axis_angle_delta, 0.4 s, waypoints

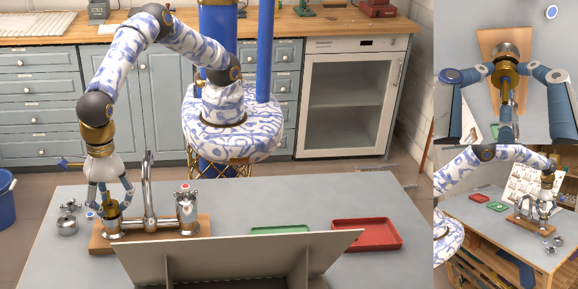R 541 -305 947, 1 0 -100, -83 55 -1, 36, tips 0 -26 146, 22 13 145, -23 13 146. Base. Camera 1412 -102 1616, -86 5 -51, 6 100 -1

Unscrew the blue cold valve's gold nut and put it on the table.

position: 0.0 0.0 -0.1; rotation: 0.00 0.00 -1.00 35.1; gripper: 4.0; thumb: 0.0 -0.1 0.0; index: 0.1 0.1 0.0; middle: -0.1 0.0 0.0
base: 0.0 0.0 0.0
